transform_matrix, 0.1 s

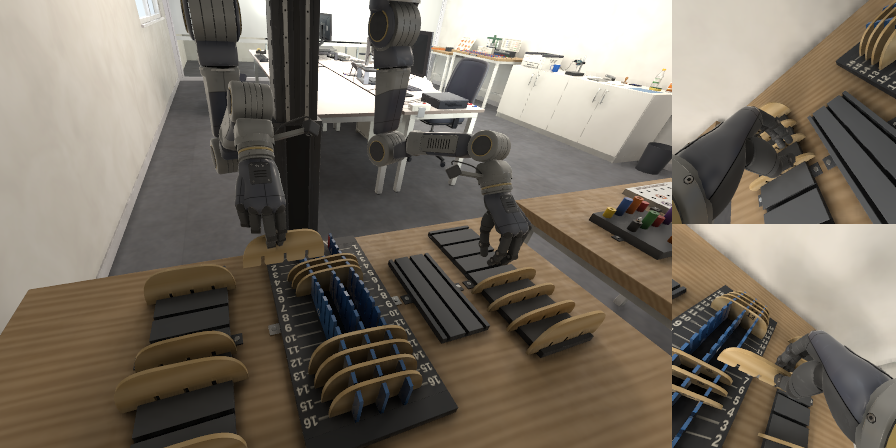R 440 -162 176, 5 -1 -100, 100 -5 5, 1, tips 15 38 124, 24 53 125, 7 54 125, -10 42 56, -22 41 51. L 519 294 97, 6 -1 -100, -100 3 -6, 14, tips 15 -32 124, 23 -61 126, 7 -61 126, -10 -40 66, -22 -39 59. Base. Camera 877 -217 517, -76 30 -58, 33 94 6
right matrix: 0.049 0.998 0.045 0.440 0.999 -0.048 -0.006 -0.162 -0.004 0.046 -0.999 0.176; gripper: 0.001; thumb: 0.015 0.038 0.124; index: 0.024 0.053 0.125; middle: 0.007 0.054 0.125; ring: -0.010 0.042 0.056; little: -0.022 0.041 0.051
left matrix: -0.034 -0.998 0.061 0.519 -0.999 0.033 -0.011 0.294 0.009 -0.061 -0.998 0.097; gripper: 0.014; thumb: 0.015 -0.032 0.124; index: 0.023 -0.061 0.126; middle: 0.007 -0.061 0.126; ring: -0.010 -0.040 0.066; little: -0.022 -0.039 0.059
base: 0.000 0.000 0.000

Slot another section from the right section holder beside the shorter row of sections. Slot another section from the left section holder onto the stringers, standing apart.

right matrix: 0.048 0.998 0.046 0.450 0.999 -0.048 -0.001 -0.111 0.001 0.046 -0.999 0.173; gripper: 0.000; thumb: 0.017 0.054 0.118; index: 0.022 0.045 0.122; middle: 0.006 0.047 0.121; ring: -0.011 0.044 0.055; little: -0.021 0.041 0.051
left matrix: -0.033 -0.997 0.065 0.539 -0.999 0.033 -0.004 0.342 0.002 -0.065 -0.998 0.091; gripper: 0.015; thumb: 0.015 -0.033 0.124; index: 0.024 -0.062 0.126; middle: 0.007 -0.061 0.125; little: -0.021 -0.039 0.058
